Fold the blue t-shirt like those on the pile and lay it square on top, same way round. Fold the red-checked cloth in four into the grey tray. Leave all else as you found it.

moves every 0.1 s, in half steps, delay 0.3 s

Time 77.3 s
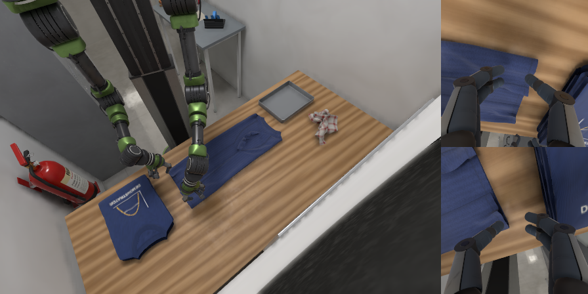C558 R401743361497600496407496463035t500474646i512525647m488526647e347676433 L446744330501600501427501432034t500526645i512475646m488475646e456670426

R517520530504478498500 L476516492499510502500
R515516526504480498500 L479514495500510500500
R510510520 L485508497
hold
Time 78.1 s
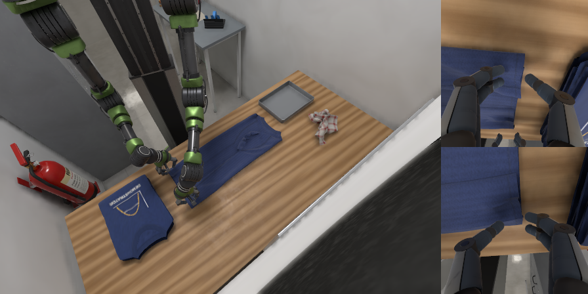C558 R407749370500600500419500442035t500474646i512525647m488526647e347676431 L438749326500600500419500441034t500526645i512475646m488475646e454668420

R500504500 L500504503
R503514500 L502512504
R506524499 L501522506
R507530500 L502530507
R507534500498500499500 L502534507499500502500
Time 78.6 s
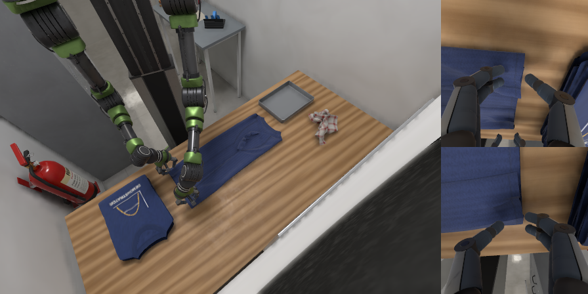C558 R407750370500600501419500441035t500474646i512525647m488526647e347676431 L438750327500600500419500441034t500526645i512475646m488475646e454668420

R507532500 L502532507
R504526501 L502524507
L501514506
R502506501
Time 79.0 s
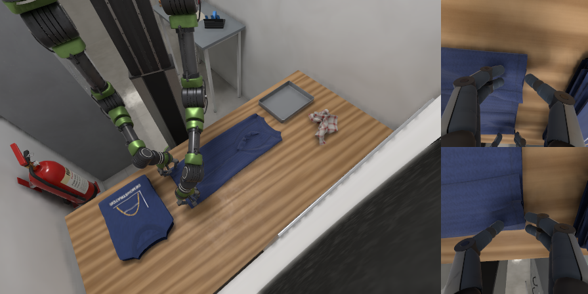C558 R408754369500600500419500441035t500474646i512525647m488526647e348676429 L439754327500600500419500441034t500526645i512475646m488475646e455667419

hold
hold
hold
L500500503
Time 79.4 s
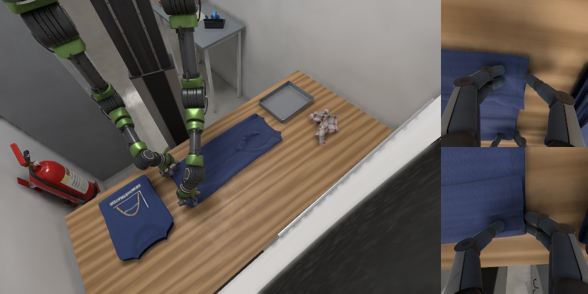C558 R409758369500600500419500441035t500474646i512525647m488526647e349676428 L439758328500600500419499441034t500526645i512475646m488475646e455667418

R499502502 L500502503
R499504502 L500504503
R499506502 L500506503
R502506501 L500506503
R502506501 L500506503
R500506503
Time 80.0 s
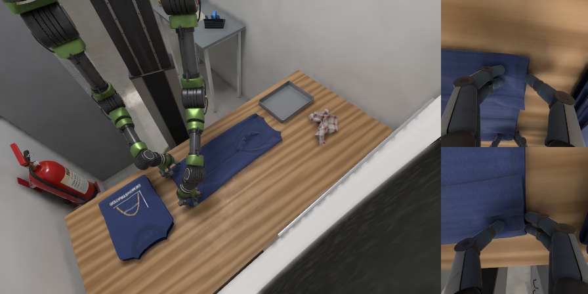C558 R409758369500600500419500441035t500474646i512525647m488526647e349676428 L439758328500600500419499441034t500526645i512475646m488475646e455667418

R499508502 L499504502
Lm500499500
R499506502 Lm500498501
hold
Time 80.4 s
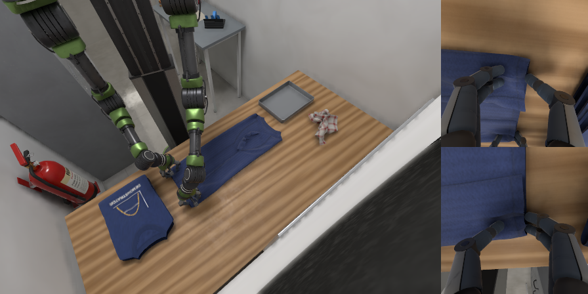C558 R409759369500600500419500441035t500474645i512526647m488526647e349676428 L439759328500600500419499441034t500526645i512475646m488476646e455667417

hold
R500506503t500504500i500494500m500495500 L500504503t500495500i500504500m500504500
L502504504
R502506504i500494500m500495500 L504504505i500505500
R502504504t500504501i500494500m500495500 L505504506t500495500i500505500m500504500
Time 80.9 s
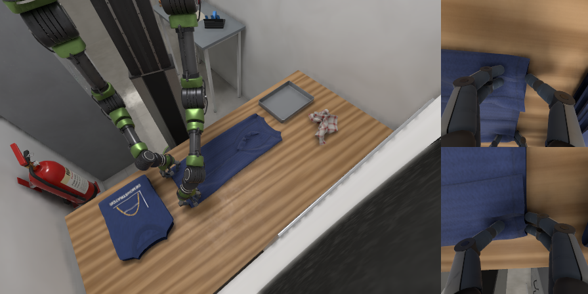C558 R409759369501600500419501441034t500474645i512525647m488525647e349676428 L439759328500600500419500441034t500526645i512475646m488475646e455666417

R504504505i500494500m500495500
R504506505t500504500i500494499m500495500 L504504505t500495500i500505500m500503501
R502506507t500505500i500494499m500495500 L504504505t500495500i500505500m500503501
R502506507t500505500i500494500m500495500 L505504506t500495500i500505500m500503501
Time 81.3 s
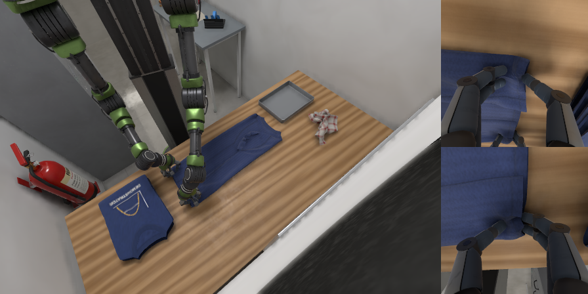C558 R410759370501600500419501441024t500478645i512518647m488520647e349676427 L440759329500600500419500441024t500520645i512480646m488479646e455667417

R502506507i500495500m500495500 L505504506t500495500i500505500m500504501
R504506505t500499500i500495500m500494500 L505504506t500495500i500505500m500504501
R504506505i500494500m500494500 L505506506t500495500i500505500m500504501
Ri500494499m500494499 L505506506t500494500i500505500m500504501
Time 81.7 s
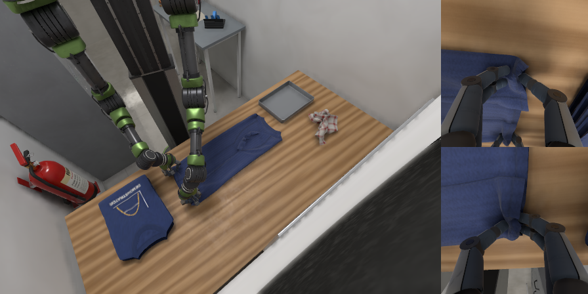C558 R410759370501600500419501441015t500482645i512512647m488515647e349676428 L440759329500600500419500441015t500515646i512485647m488482646e455667418

R502506507i500494500m500494500 L505504506t500494500i500506500m500504501
R504504508i500494500m500494500 L505504506t500494500i500506500m500499501
Ri500494500m500494500 Lt500493499i500506499m500498500
R502506507i500494499m500494499 Lt500493499i500507499
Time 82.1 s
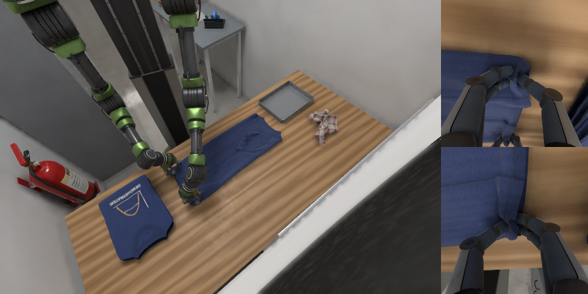C558 R411759371501600500419500442009t500482645i512507647m488509647e349676427 L441759330500600500419500441005t500510646i512489647m488486646e455667418

Rt500505498i500494497m500495497 L502504504t500498499i500507499
Rt500517493i500486492m500487493 Lt500487493i500511495m500508498
Rt500526487i500479487m500480488 Lt500477486i500519490m500517494
Rt500527486i500478487m500479488 Lt500469479i500525485m500523490
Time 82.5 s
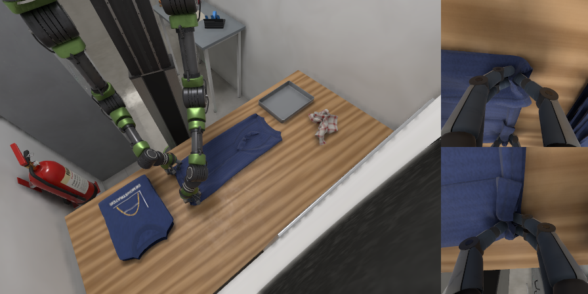C558 R412759371501600500419500442006t500481645i512503648m488504647e349676428 L441759330500600500419500441000t500506647i512492648m488486646e456668419

Li500525486m500520490
Lt500472481
Rm500481489 Lm500519491
hold
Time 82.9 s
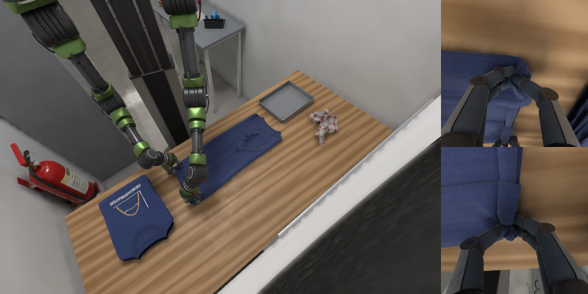C558 R412760371501600500419500442000t500485643i512500645m488501645e349676428 L442759330500600500419499441000t500504645i512493647m488491645e456668419

hold
R499488504 L502488504
R502474507 L504474505
R506458509 L507458508
R509448512499500502500 L508446509
R511440513 L511438513
R514434515499500504500 L515434516500500503500
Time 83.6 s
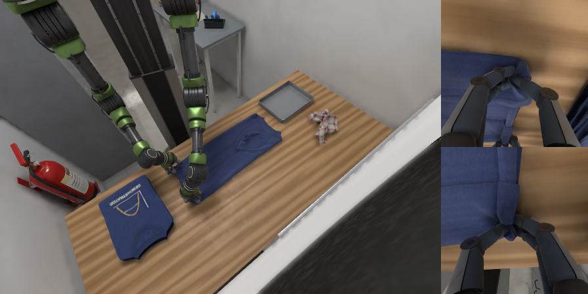C558 R412759371501600500419500442000t500486643i512500645m488501645e349676428 L442759330500600500419500441000t500504645i512494647m488491645e456668421

R519430519498500506500 L520430517499500504500
R525426521496500505500 L525428521497500508500
R528426523496498505500 L529426521494500508500
R531424525496500505500 L533426527494500508500
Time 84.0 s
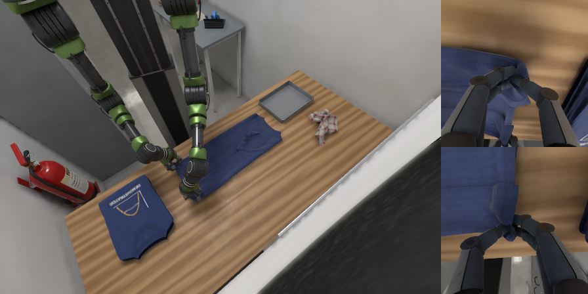C558 R413749373499600499419499442000t500486643i512500645m488501645e347676430 L444749332499600499419499441000t500504645i512494647m488491645e456670426

R533426529495500506500 L534426528494500508500
R536428532495500506500 L537430530494500508500
R538434533495500506500 L538434533493500510500
R541438532496500505500 L541438532494500508500
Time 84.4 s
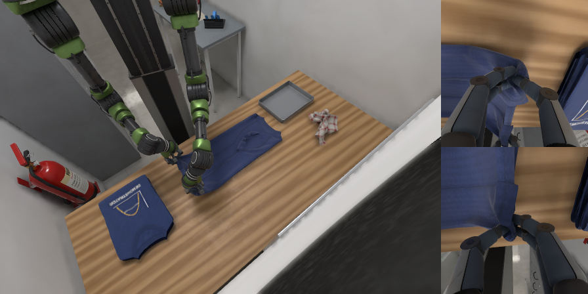C558 R418737376496600497419496441000t500486643i512500645m488501645e346676431 L448737335495600497419494441000t500504645i512494647m488491645e458673433

R542442534496500505500 L539442534494500508500
R541446535496500505500 L541446532494500508500
R540452534498500506500 L540452534494500508500
R538456533 L541458532495500506500
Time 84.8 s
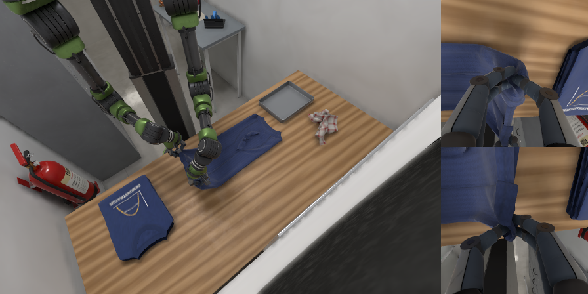C558 R424726381493600495419491442000t500486643i512500645m488501645e347676429 L454726340490599493420488442000t500504645i512494647m488491645e459674439

R535462530498500503500 L537464530496500505500
R530468527498500503500 L531470525496500505500
R521480518 L520480517
L510488510
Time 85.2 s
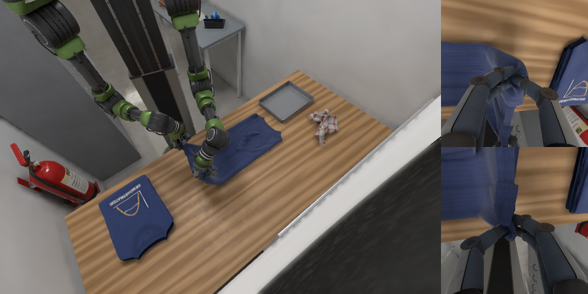C558 R431718386490599493420487442000t500486643i512500645m488501645e351676427 L461718345485598489420482442000t500504645i512494647m488491645e460675444

hold
hold
hold
hold
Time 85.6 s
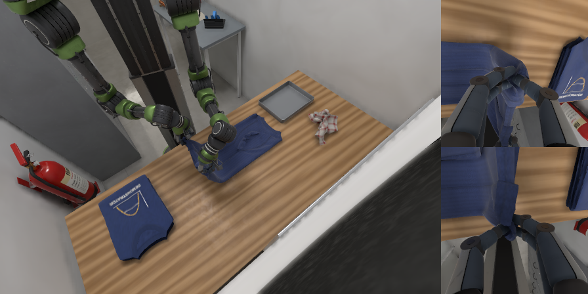C558 R435714390488599492420486442000t500486643i512500645m488501645e354676425 L465714348483598488421479443000t500504645i512494647m488491645e460675446

hold
R498498503
R496498502 L497498500
hold
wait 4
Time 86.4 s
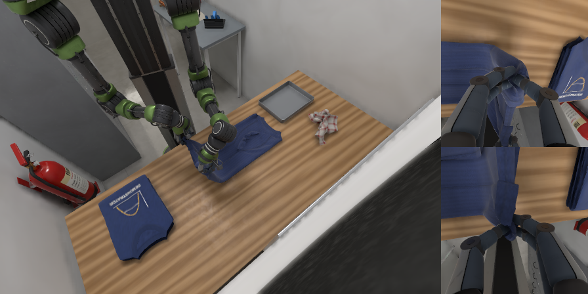C558 R435714390488599492420486442000t500486643i512500645m488501645e354676425 L465714348483598488421479443000t500504645i512494647m488491645e460675445

B498505500
B495515500
B491526500
B487535500
B484544500
B482551500
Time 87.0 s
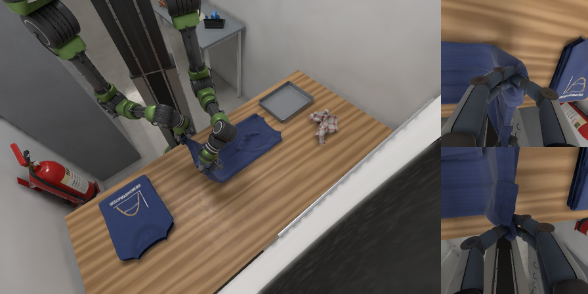C558 R436714391489599492420486442000t500486643i512500645m488501645e356676427 L467714349484598488421480442000t500504645i512494647m488491645e462675447

B480556500
B479559500
B478560499
B479560499
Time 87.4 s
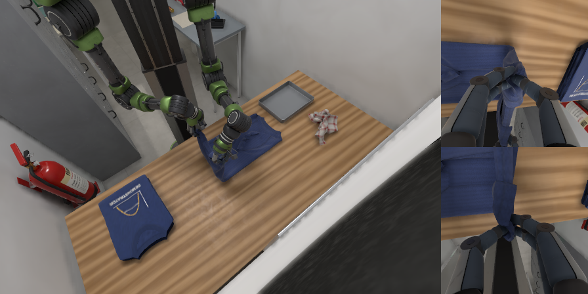C558 R453714403488599492420486442000t500486643i512500645m488501645e372676438 L483714361483598488421479443000t500504645i512494647m488491645e478675459

B479558500
B481554500
L497500500 B483547500
B486540500
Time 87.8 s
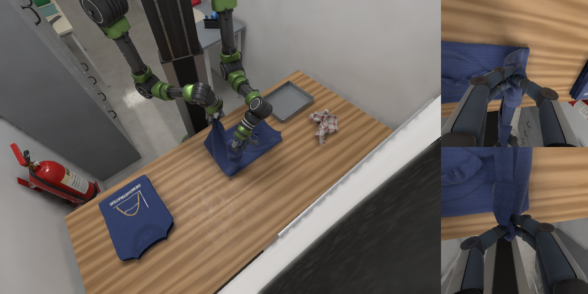C558 R475714419488599492420486442000t500486643i512500645m488501645e394676455 L506714377483598488421479443000t500504645i512494647m488491645e501675475

B488532500
B492522500
B496511500
hold
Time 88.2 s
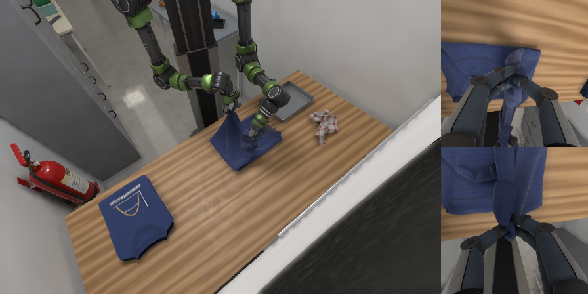C558 R494714433488599492420485442000t500486643i512500645m488501645e413676468 L525714391483598488421479443000t500504645i512494647m488491645e519675488

hold
hold
hold
hold
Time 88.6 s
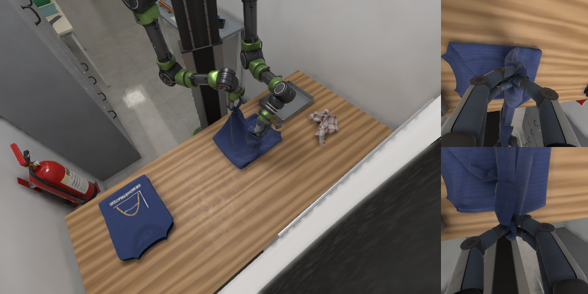C558 R499714437488599492420485442000t500486643i512500645m488501645e418676472 L530714395483598488421479443000t500504645i512494647m488491645e524675492

hold
hold
hold
hold
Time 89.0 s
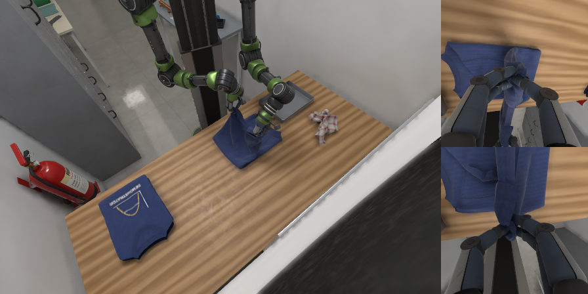C558 R499714436488599492420486442000t500486643i512500645m488501645e418676472 L529714394483598488421480443000t500504645i512494647m488491645e524675492

hold
hold
hold
hold
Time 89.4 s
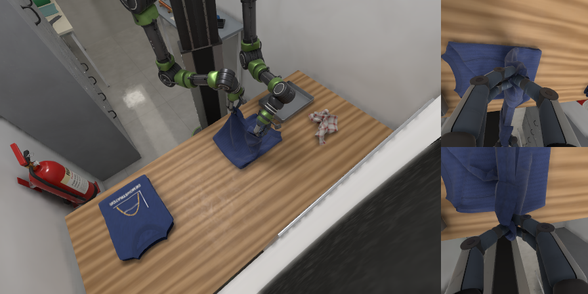C558 R499714436488599492420486442000t500486643i512500645m488501645e418676472 L529714394483598488421479443000t500504645i512494647m488491645e524675492

R507506508 L507506508499500502500
R514514515 L515512513498500503500
R523520519499500502500 L523522522496500505500
R528526523 L528526526495500506500
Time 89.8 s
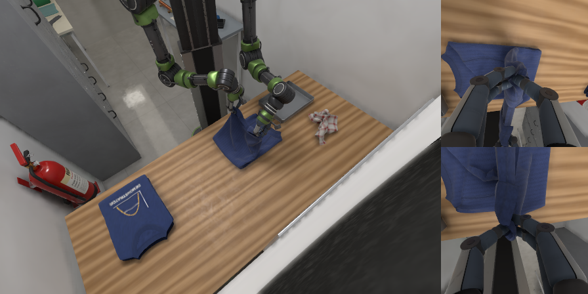C558 R499714436488599492420486442000t500486643i512500645m488501645e418676472 L529714394483598488421479443000t500504645i512494647m488491645e524675492

R533530526 L531530528494500508500
R533536529497500500500 L534534528494500508500
R535538530 L536538529493500510500
R536542532497500500500 L538542530493500510500
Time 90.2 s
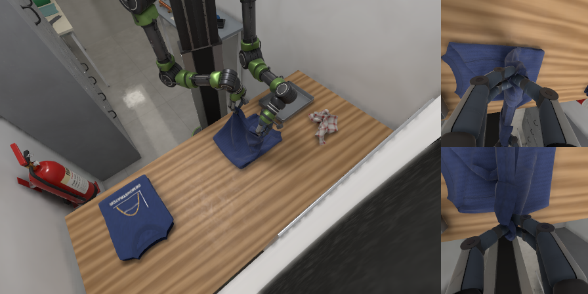C558 R502717439487599492420485442000t500486643i512500645m488501645e419676471 L533717397481597486421477443000t500504645i512494647m488491645e524675494

R539544531 L539546531493500510500
R539548531499500502500 L539548531491500508500
R536552532498500503500 L539552531492500507500
R535554530 L536554532494500508500
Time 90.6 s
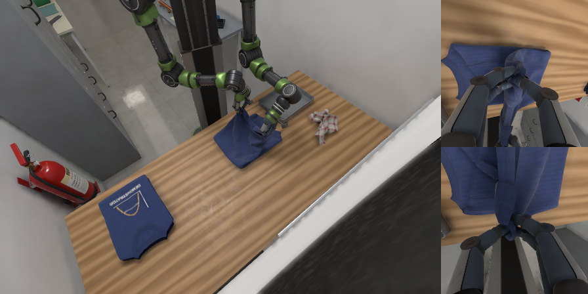C558 R508723443487599490420483442000t500486643i512500646m488501645e422676471 L539723401476595483423470444000t500504645i512494647m488491645e524676497

R533556529498500503500 L535556530494500508500
R533556529498500503500 L534556528494500508500
R532556528496500502500 L533556526495500506500
R528556526496500502500 L529556524495500506500
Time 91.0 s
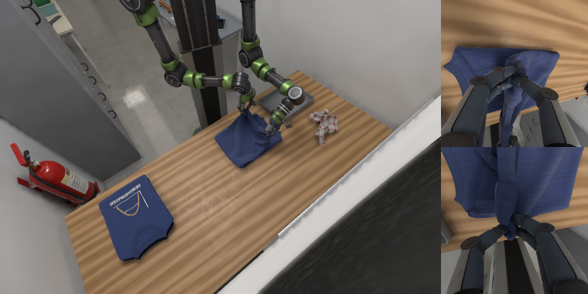C558 R514732448485598489420481443000t500486643i512500646m488501645e427675470 L545732406471593479424464445000t500504645i512494647m488491645e525676497

R528552523496500502500 L527552525495500506500
R526550522498500503500 L525550523495500506500
R525546521498498503500 L522548521496500505500
R520544517498500503500 L521544518
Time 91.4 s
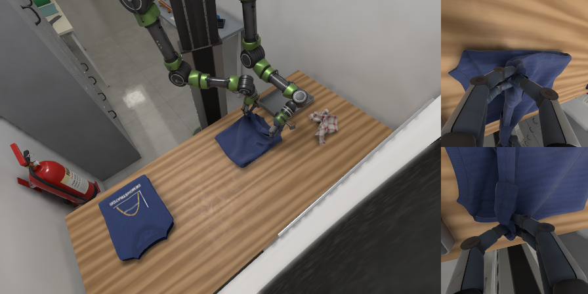C558 R520741452483598487421479443000t500486643i512500646m488501645e432674470 L551741410466591476426459447000t500504645i512494647m488491645e527675496

R517540515498500503500 L518538516496500502500
R512534514 L514534515
R507522510 L507522510
L504510505499500502500
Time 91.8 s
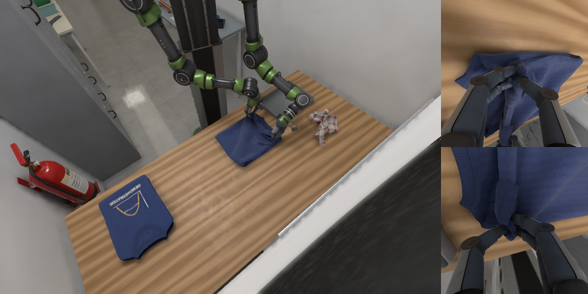C558 R524749455480597486421476443000t500486643i512500646m488501645e438673469 L555749413463589474428455448000t500504645i512494647m488491645e531675494

hold
hold
hold
hold
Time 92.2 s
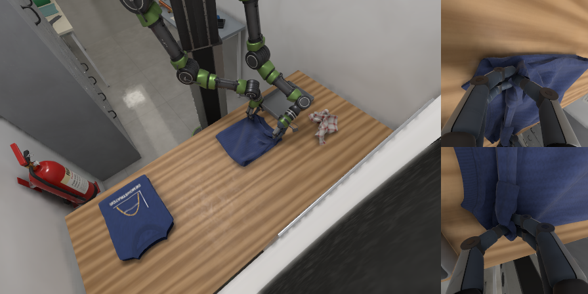C558 R526754457479597485422474443000t500486643i512500646m488501645e442672469 L557754415462589473428454448000t500503645i512494647m488491645e533674492

hold
R500500503t500521490i500484490m500485491 L499498502502500497500t500477485i500520489m500515493
R502502504501500496500t500507497i500501497m500502498 L500500503505498494500t500495495i500504496m500502498
R502502504502500494500t500490502i500521501m500521502 L499500504506498492500t500517500i500485499m500487501
R502502504504500495500t500483503i500523501m500527502 L501500506507500490500t500523501i500479500m500481502
R504502505504500495500t500480503i500528501m500526501 L504500505507500490500t500527502i500477501m500480502
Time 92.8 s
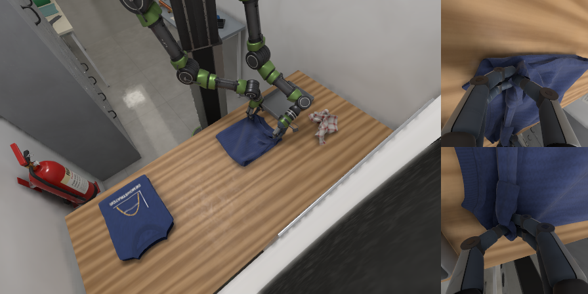C558 R527754457479597485422475443000t500486643i512500646m488501645e442672469 L557754415463589473428454448000t500504644i512494647m488491645e534674492

R505502506505500494500t500489501i500516500m500514500 L504500505505500489500t500515501i500487501m500490501
R505502506t500497500i500507500m500505500 L505500506505500489500t500505500i500496500
R505502506505500494500 L505500506508500489500
R505502506 L507500508508500489500t500497500i500502500m500502500
